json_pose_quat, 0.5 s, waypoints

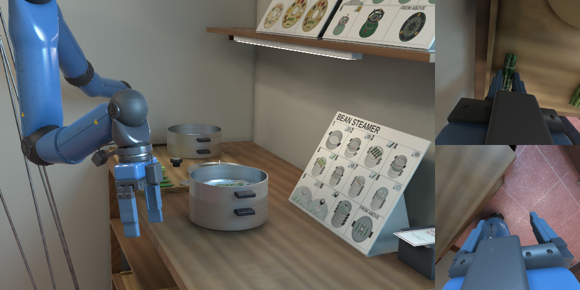R 251 -515 151, 9 -15 -98, -60 -80 7, 94. L 444 657 26, 18 0 -98, -1 -100 0, 24. Base. Camera 39 -1585 559, 31 92 -23, 95 -32 1
{"right": {"position": [0.251, -0.515, 0.151], "rotation": [0.060, 0.946, -0.313, 0.065], "gripper": 0.094}, "left": {"position": [0.444, 0.657, 0.026], "rotation": [0.002, 0.996, -0.006, 0.088], "gripper": 0.024}, "base": [0.000, 0.000, 0.000]}

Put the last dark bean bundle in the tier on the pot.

{"left": {"position": [0.447, 0.630, 0.061], "gripper": 0.021}}
